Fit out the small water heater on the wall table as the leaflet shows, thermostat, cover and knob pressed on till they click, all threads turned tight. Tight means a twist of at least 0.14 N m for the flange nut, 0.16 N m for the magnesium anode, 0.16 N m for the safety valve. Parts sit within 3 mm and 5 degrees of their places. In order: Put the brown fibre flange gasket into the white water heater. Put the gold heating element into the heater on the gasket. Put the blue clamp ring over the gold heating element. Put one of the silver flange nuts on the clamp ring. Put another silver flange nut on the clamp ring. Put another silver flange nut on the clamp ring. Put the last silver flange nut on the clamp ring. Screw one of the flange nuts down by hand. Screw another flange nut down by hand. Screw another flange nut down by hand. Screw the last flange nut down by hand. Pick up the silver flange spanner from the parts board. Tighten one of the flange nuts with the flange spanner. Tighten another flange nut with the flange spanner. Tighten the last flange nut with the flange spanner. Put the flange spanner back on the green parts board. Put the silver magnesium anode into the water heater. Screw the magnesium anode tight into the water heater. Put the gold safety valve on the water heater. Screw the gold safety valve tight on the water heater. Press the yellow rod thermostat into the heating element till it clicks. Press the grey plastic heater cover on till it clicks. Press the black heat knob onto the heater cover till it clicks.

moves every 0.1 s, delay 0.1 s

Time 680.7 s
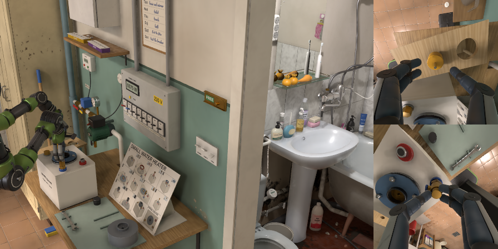C523 R352733688500600500501500400014t500483645i512515646m488515647e331702590 L321744771500600500591500541056t500537645i512464647m488464646e265693687

R499500499500465500500
R499500499500445500500i500502500m500503500
R499499499500433501500
R499498499500429501500t500503500i500496500m500495500
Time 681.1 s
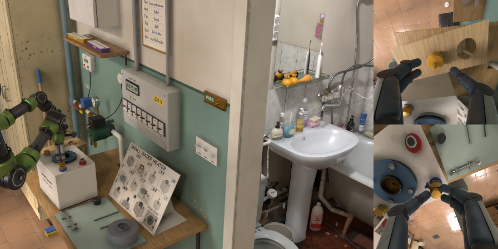C523 R352733687501600499538499408019t500481645i512517646m488517646e332702592 L321744771500600500591500541056t500537645i512464647m488464646e265693687

R499498499500427501500i500496500m500495500
R499498499501440501500t500503501
Rt500499500i500496500m500496500
R500499499500496501500t500503499i500497499m500497499
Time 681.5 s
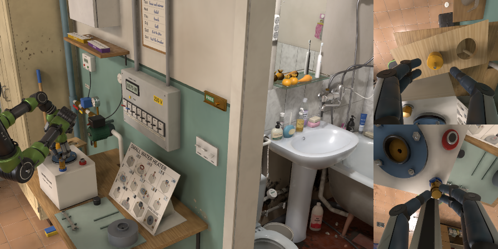C523 R352733687501600500590499457014t500483645i512515646m488514647e337700601 L322744771500600500591500541056t500537645i512464647m488464646e265693687

R500499499500530501500t500508496i500494497m500493497
R500500499500554500500t500512495i500491496m500490495
R500499499500568500500t500507497i500495498m500493497
R500499499501573500500
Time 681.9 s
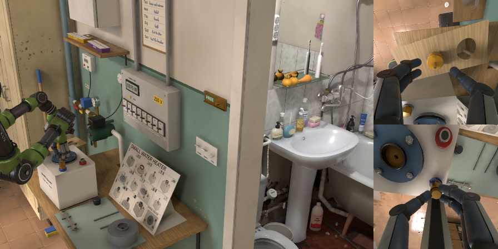C523 R352733687501600499574499433012t500485644i512513646m488513646e336700599 L321744771500600500591500541056t500537645i512464647m488464646e265693687

R500499499501575500500t500508497i500494498m500492497
R500499499502562500500t500504499i500497499m500496499
Rt500501500i500501500m500501500
R500499499502516499500t500499500i500502500m500502500
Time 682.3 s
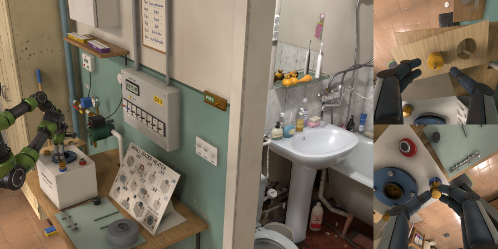C523 R352733687500600498508498400012t500484644i512513646m488513646e332702591 L321744771500600500591500541056t500537645i512464647m488464646e265693687

R500499499501503499500t500498500i500502500m500503500
R500499499500487499500
R499499499500467500500i500501500m500501500
R499499499500461500500t500503501i500497501m500495500
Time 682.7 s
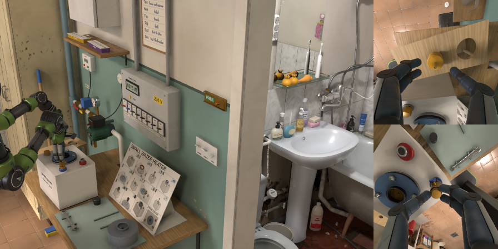C523 R352733687501600499507499400017t500482645i512515646m488516647e331702590 L321744771500600500591500541056t500537645i512464647m488464646e265693687

Rt500503501m500495500
R500499499501498500500t500503501i500496501
R501500499501528500500t500501499i500498499m500498499
R500500499501538500500i500499499m500499499
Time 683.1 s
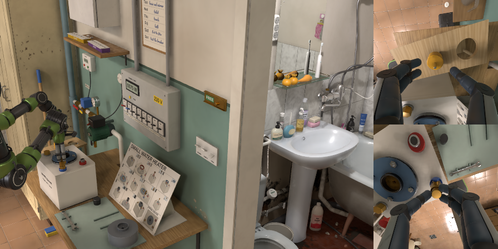C523 R352733687501600500531499405013t500484646i512514648m488514647e332702592 L322744771500600500591500541056t500537645i512464647m488464646e265693687

Rt500500499i500501500m500500499
R500499499501512500500t500499500i500503500m500502500
R500499499500501500500t500497500i500504500m500503500
Rt500496500i500504500m500503500
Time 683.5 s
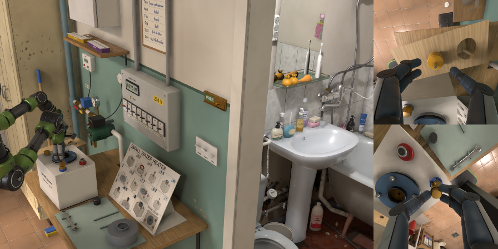C523 R352733688501600500502500400015t500483645i512515647m488515647e331702590 L321744771500600500591500541056t500537645i512464647m488464646e265693687

R500499499500498500500t500498500i500504500m500504500
Ri500502500
hold
hold
hold
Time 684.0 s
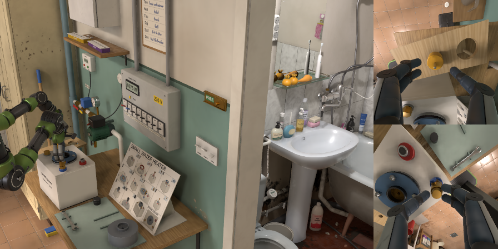C523 R352733688500600500505500400022t500480645i512519647m488519647e331702590 L321744771500600500591500541056t500537645i512464647m488464646e265693687

hold
R499500498500477500500m500499500
R499500498500454500500
R499500499500436501500
R499499500501431501500
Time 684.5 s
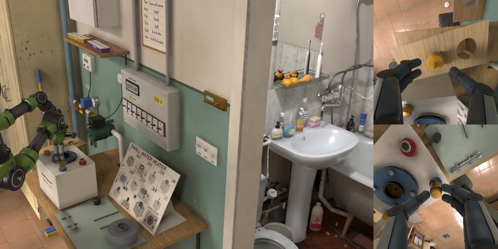C523 R352733687501600499523499403022t500480645i512519647m488519647e332702591 L321744771500600500591500541056t500537645i512464647m488464646e265693687

R499499500501430501500
R499499499501434501500t500503501i500495500m500495500
R499498499500453501500t500504500i500494500
R499498499500475501500t500505500m500494500
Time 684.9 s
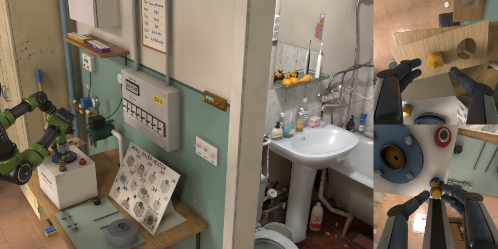C523 R352733687501600500584499445020t500481645i512518647m488518647e336700599 L322744771500600500591500541056t500537645i512464647m488464646e265693687

R500498499500493501500t500506500i500494500m500494500
R500499498500504501500i500499499m500499499
R500500499500525500500t500505498i500494498m500494498
R500500499500546500500t500515492i500486494m500486493
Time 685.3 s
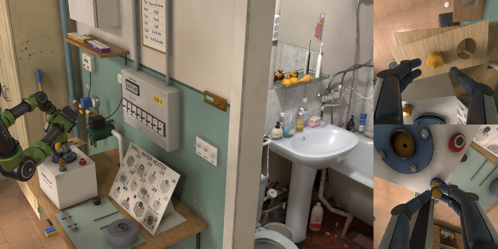C523 R352733687500600500593500463013t500485646i512514648m488514648e338699602 L321744771500600500591500541056t500537645i512464647m488464646e265693687

R500500499500563500500t500519489i500483492m500482492
R500499499500570500500t500521488i500482491m500481491
R500499499501573500500t500524488i500480491m500479491
R500499499502569500500t500526486i500478490m500477489
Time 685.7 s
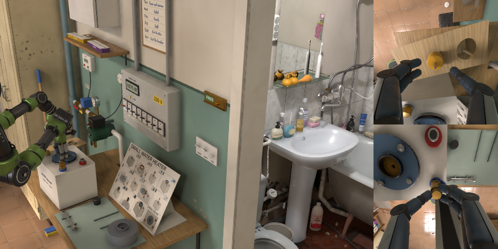C523 R352733687501600499558498419011t500485645i512513647m488514647e334701595 L321744771500600500591500541056t500537645i512464647m488464646e265693687

R500498499503551500500
hold
R499498500502512500500i500479490
hold
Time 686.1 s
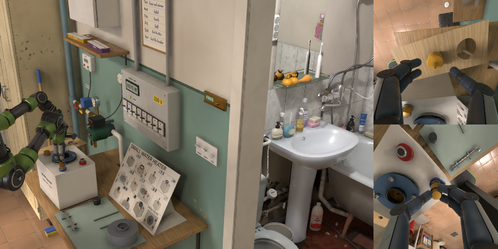C523 R353733687500600499500499400011t500485644i512512647m488514647e331702590 L321744771500600500591500541056t500537645i512464647m488464646e265693687

hold
hold
R499498499501499500500t500514494i500489495m500488495
R499498499501494500500t500499500i500499500m500499500
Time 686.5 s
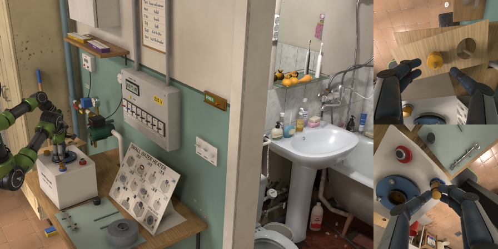C523 R353733687500600499497499400011t500486644i512513647m488514647e331702590 L322744771500600500591500541056t500537645i512464647m488464646e265693687

R498499499501478500500t500498500i500502500m500502500
R498499499501460500500t500497500i500503500m500503500
R498499499501446500500t500498500i500503500m500503500
R499499499501439501500
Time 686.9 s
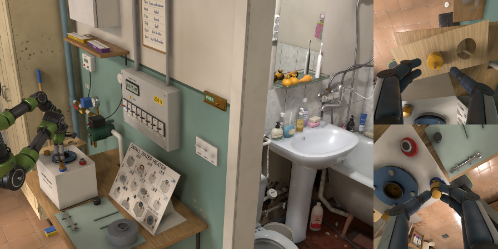C523 R352733687501600499524499403016t500483645i512515647m488516647e332702591 L321744771500600500591500541056t500537645i512464647m488464646e265693687

R499499499501436501500
R500499499500439501500t500503501i500495500m500494500
R500499499500457501500i500494500
R500498499500478501500t500504500m500494499
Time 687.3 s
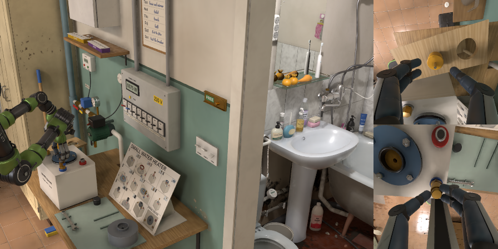C523 R352733687501600500580499439015t500483645i512515647m488515647e335701597 L321744771500600500591500541056t500537645i512464647m488464646e265693687

R499498499500494501500t500501500i500498499m500498499
R499499499500504500500t500511496i500491496m500490496
R500499499500521500500t500521490i500482492m500482492
R500499499500535500500t500527484i500477488m500476488
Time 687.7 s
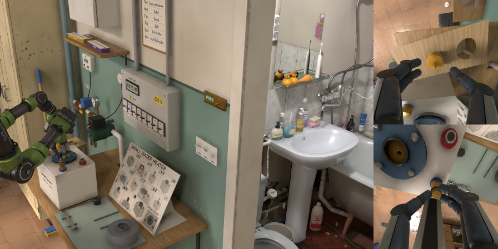C523 R352733687500600500585500447012t500485645i512514647m488514647e337700600 L321744771500600500591500541056t500537645i512464647m488464646e265693687

R500499499501533500500t500526485
Rt500525486
hold
R499498499501504501500
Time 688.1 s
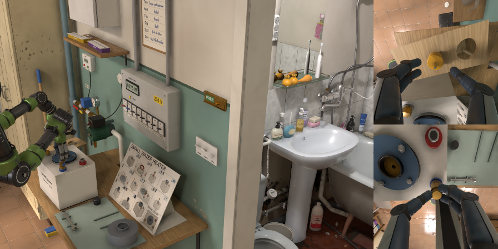C523 R352733688501600500565499424011t500486645i512513647m488514647e335701596 L321744771500600500591500541056t500537645i512464647m488464646e265693687

hold
hold
hold
R499498499500514501500
R499498499501524501500
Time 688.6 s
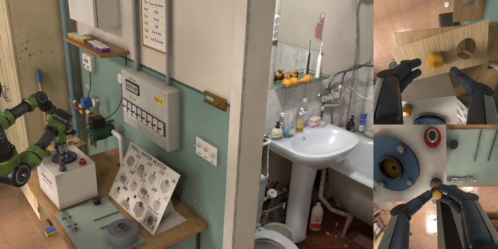C523 R352733688501600500564499423011t500486645i512513647m488514647e334701596 L322744771500600500591500541056t500537645i512464647m488464646e265693687

R499498498501524501500
Rt500524487i500478489m500474487
R498498498
hold
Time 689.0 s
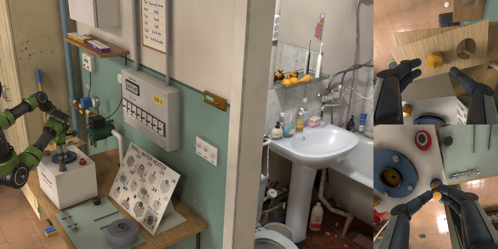C523 R353733688501600500546499411010t500487644i512512647m488515648e333702593 L322744771500600500591500541056t500537645i512464647m488464646e265693687

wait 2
Rt500512494i500489495m500486494
Rt500501500i500501500m500499500
Rt500499500i500502500m500502500
Rt500497500i500503500m500503500
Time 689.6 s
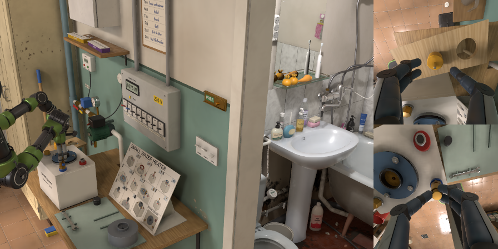C523 R353733688501600500545500411012t500485645i512513647m488516648e333702593 L322744771500600500591500541056t500537645i512464647m488464646e265693687

Rt500497500i500504500m500504500
Rt500494500i500507499m500506499
Ri500507499m500504499
Ri500505500
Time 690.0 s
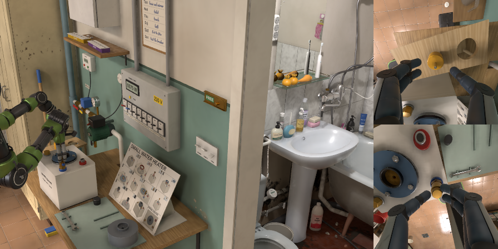C523 R352733688500600500544500410022t500481645i512518647m488521647e333702593 L321744771500600500591500541056t500537645i512464647m488464646e265693687

Rt500498501i500502501
Rm500499500
Ri500499500
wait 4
R500500498
hold
hold
R501489497501501500500t500492500i500508500m500508500
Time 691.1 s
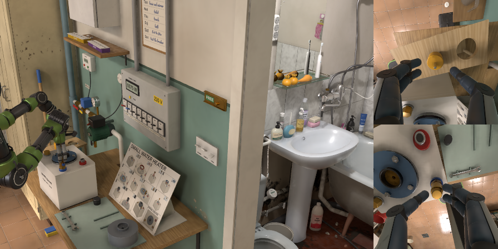C523 R352733688500600500544500410026t500478646i512521647m488521647e333702593 L321744771500600500591500541056t500537645i512464647m488464646e265693687

R503479496502502499500t500484500i500516500m500517500
R510473489506504498500t500480500i500520500m500520500
R520475480511506497500
R535486467515510495500
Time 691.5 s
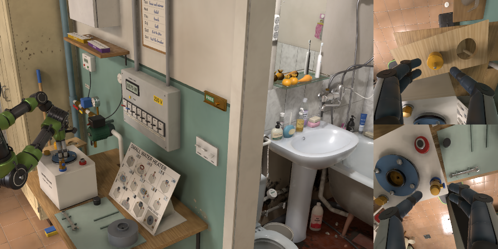C523 R354727686501600504542503409058t500461646i512537647m488537647e333702592 L321744771500600500591500541056t500537645i512464647m488464646e265693687

R548499456516512494500
R556514448516515493500
R560524445514517493500
R560531446511518493500
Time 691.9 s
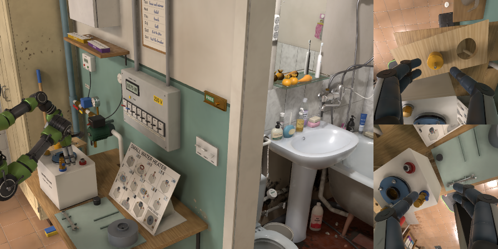C523 R369727674508597521530517406068t500457646i512542647m488541647e329704578 L321744771500600500591500541056t500537645i512464647m488464646e265693687

R561535447508519493500
R560537448505520494500
R560538448502520496500
R561538448498520499500
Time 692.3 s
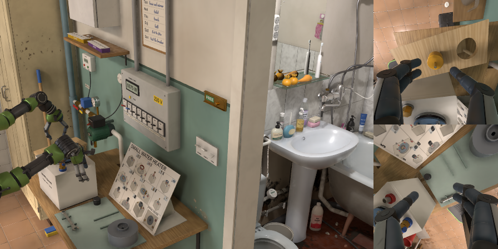C523 R389738657519594527512525404068t500457646i512542647m488542647e319703567 L321744771500600500591500541056t500537645i512464647m488464646e265693687

R561538448495520502500
R562537448493520506500
R562537449491519509500
R560535451490517511500
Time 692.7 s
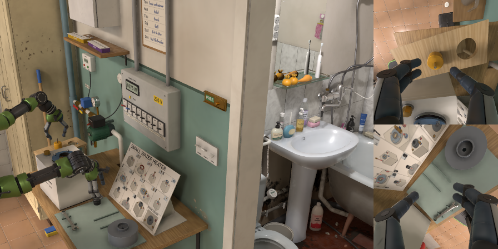C523 R409750641521596518490521403068t500457646i512542647m488542647e319703570 L321744771500600500591500541056t500537645i512464647m488464646e265693687

R556534455490515512500
R548531461491513513500
R539529468492510512500
R528527477494508510500
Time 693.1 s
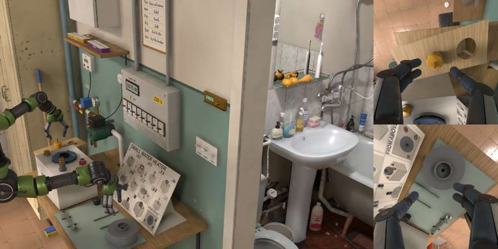C523 R427762627509599506472508404068t500457646i512542647m488542647e333704577 L322744771500600500591500541056t500537645i512464647m488464646e265693687

R517524485495506508500
R509517491497503506500
hold
hold
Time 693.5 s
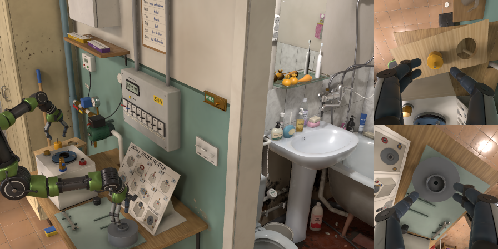C523 R433769622500600500466501406068t500457646i512542647m488542647e344702580 L322744771500600500591500541056t500537645i512464647m488464646e265693687

hold
R499499500
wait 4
R499499500
hold
hold
R499499500 L500509498
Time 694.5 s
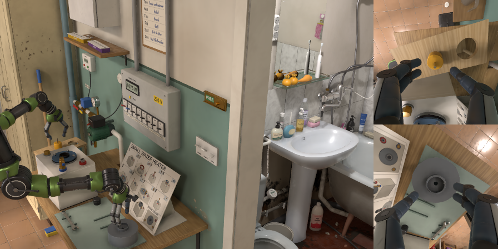C523 R433769622500600500466500406068t500457646i512542647m488542647e345702580 L322744771500600500591500541056t500537645i512464647m488464646e265693687

L500518498
L500525498
L499526498
L499522499
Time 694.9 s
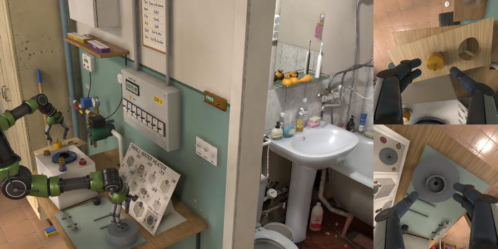C523 R433769622500600500466500406068t500457646i512542647m488542647e345702580 L322748770500600500591500541056t500537645i512464647m488464646e265693687

L499516499
L499509499
hold
hold
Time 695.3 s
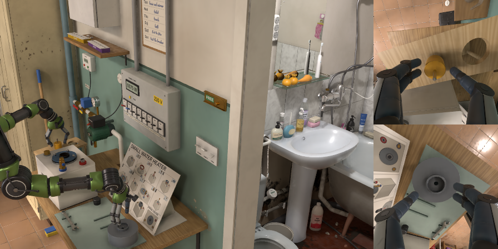C523 R433769623500600500466500406068t500457646i512542647m488542647e345702580 L322754770500600500591500541056t500537645i512464647m488464646e265693687

hold
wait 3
Lt500492500i500509500m500508500
Lt500488500i500512500m500512500
Lt500488500i500512500m500512500
